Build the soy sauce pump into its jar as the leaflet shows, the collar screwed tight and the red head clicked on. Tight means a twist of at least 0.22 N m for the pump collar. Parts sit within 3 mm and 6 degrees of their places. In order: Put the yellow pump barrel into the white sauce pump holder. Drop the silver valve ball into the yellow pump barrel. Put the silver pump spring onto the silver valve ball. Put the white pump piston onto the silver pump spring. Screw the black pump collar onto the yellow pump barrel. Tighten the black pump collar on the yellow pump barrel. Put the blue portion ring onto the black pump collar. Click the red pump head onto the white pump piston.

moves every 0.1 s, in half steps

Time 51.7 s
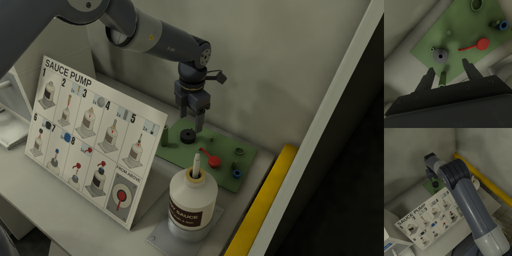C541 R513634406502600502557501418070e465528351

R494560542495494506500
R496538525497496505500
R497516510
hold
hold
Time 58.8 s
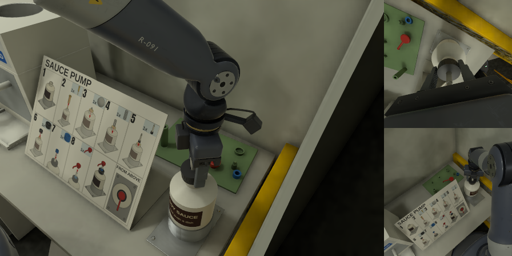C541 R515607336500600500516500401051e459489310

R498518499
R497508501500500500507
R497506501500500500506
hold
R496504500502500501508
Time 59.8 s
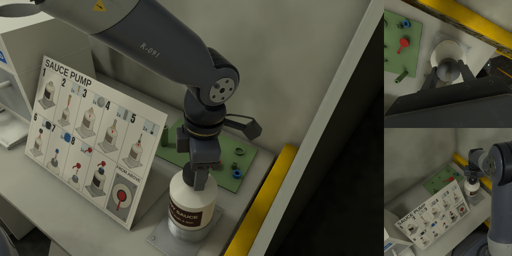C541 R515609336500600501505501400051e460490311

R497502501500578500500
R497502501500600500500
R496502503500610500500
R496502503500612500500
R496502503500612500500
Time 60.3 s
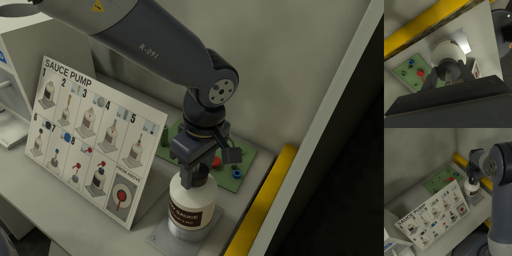C541 R515609336500600501422501437051e460490310

R496502503500612500500
R498502504500612500500
R498502504500614500500
R497502505500614500500
R500502504500614500500
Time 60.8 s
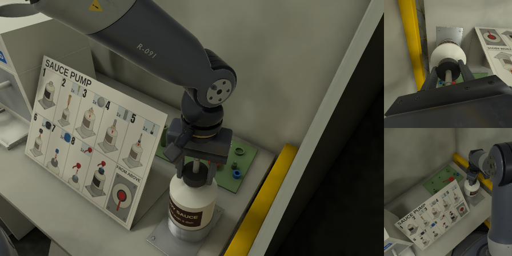C541 R514609335500600500407500536051e459490310

R500502504502614501500
R500502504500612500500
R500502504500612500500
R500502504501612498500
R501502503501614498500
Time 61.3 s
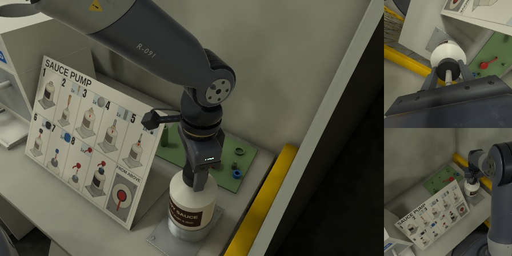C541 R513609336500600500484500599051e459490311

R501502503501612498500
R501502503500612500500
R501502503500614500500
R502502501500614500500
R502502501500612500500
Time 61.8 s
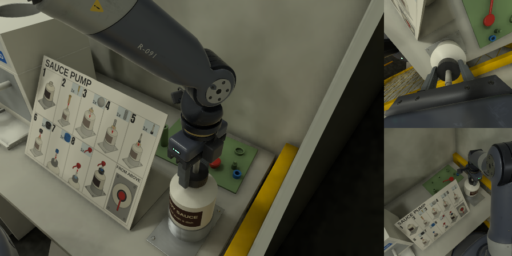C541 R514609337500600501576500565051e460490311

R500502500498612499500
R500502500498614499500
R498502499500612500500
R498502499500612500500
R498502499500610500500
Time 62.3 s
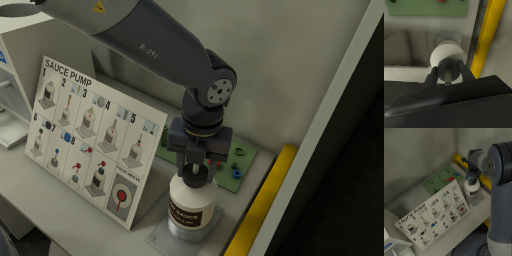C541 R514609337500600501594500467051e460490311

R496502498500606500500
R496502500499582502500
R496502500499554502500
R496502500500528500500
R495502502500510500510
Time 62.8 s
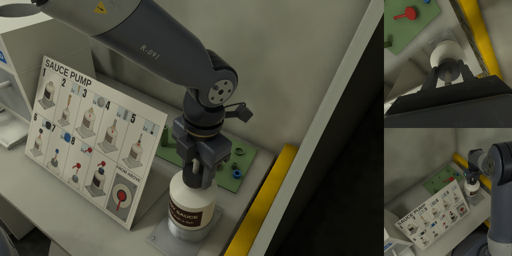C541 R515610337500600501564500423051e460490311

hold
hold
R498498499
hold
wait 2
R500498500500480500500
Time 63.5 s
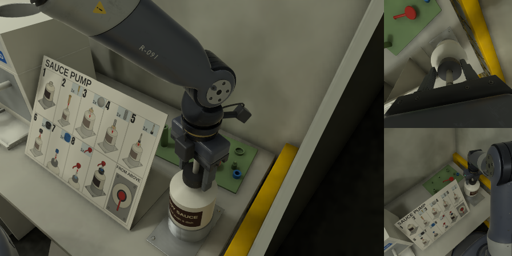C541 R514610337500600501563500423061e460491311

R498498499500456500500
R499500497500428500500
R499500497500406500500
R500498500502396501500
R498498499502394501500
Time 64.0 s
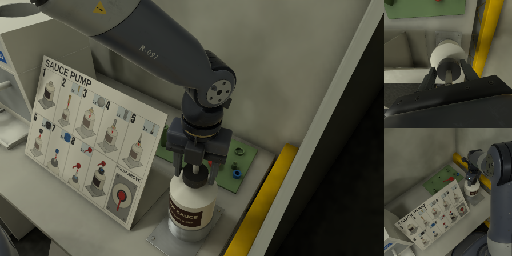C541 R514610337500600501598500481061e460491311

R498500499500394500500
R498500499500394500500
R500498500500394500500
R499498497500394500500
R498500499500394500500
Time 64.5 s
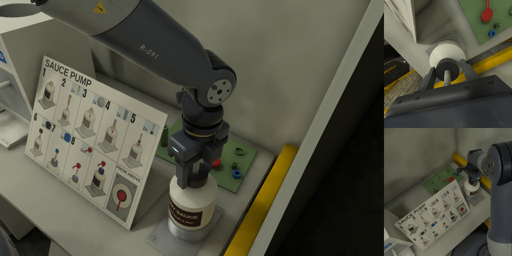C541 R514610337500600500569500572061e460490311

R498500499502392501500
R498498499502394501500
R501498498500394500500
R501500498500394500500
R498500499500394500500
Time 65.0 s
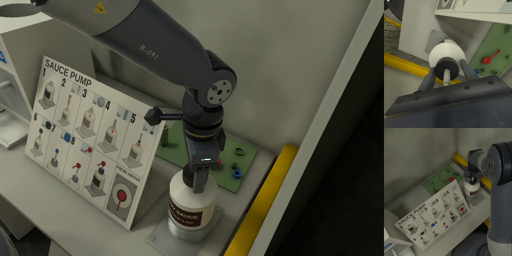C541 R514610337500600501476499597061e460491311

R498498499500394500500
R498498499500394500500
R498500499500392500500
R498500499500394500500
R498498499502394501500
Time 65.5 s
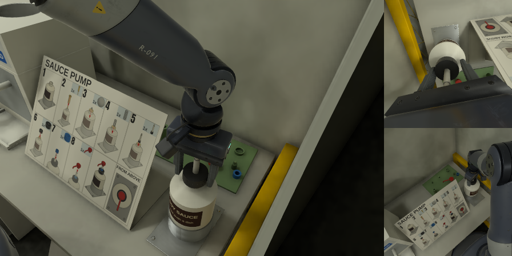C541 R514610337500600500406500533061e460490311

R501498498502394501500
R501498498500392500500
R498500499500394500500
R498500499500394500500
R499500497500394500500
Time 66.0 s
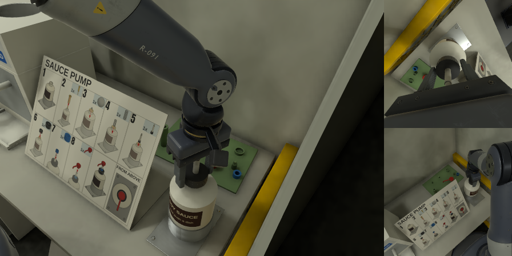C541 R514610337500600500421500438061e460491311

R498498499501396498500
R498498499503402499500
R498498499502424501500
R501500498500450500486
R500500500500476500500
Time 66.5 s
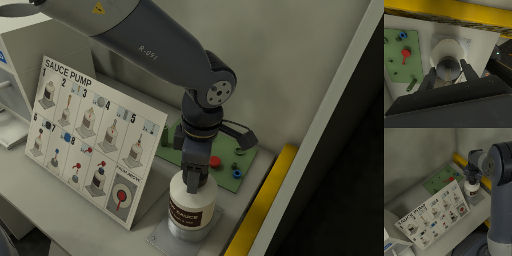C541 R514610337500600501487501401060e460490311

R498500499500492500500
hold
R499498502
hold
R499498502500502500494
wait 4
R499498502500522500500
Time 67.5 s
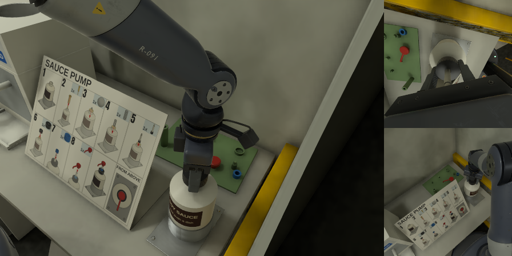C541 R514610336500600500490500400051e460490311

R499498502500546500500
R499498502500572500500
R499500502500594500500
R499500502498606499500
R499498502498608499500
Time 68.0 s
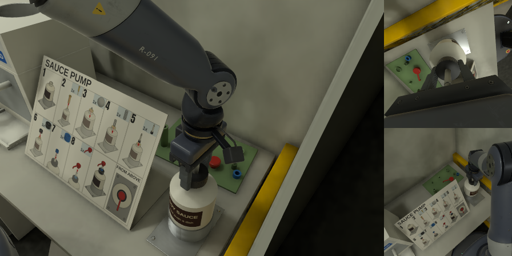C541 R514610336500600501429500429051e460490311

R499498502500610500500
R497498501500610500500
R497498501500610500500
R497498501500610500500
R497498501500608500500
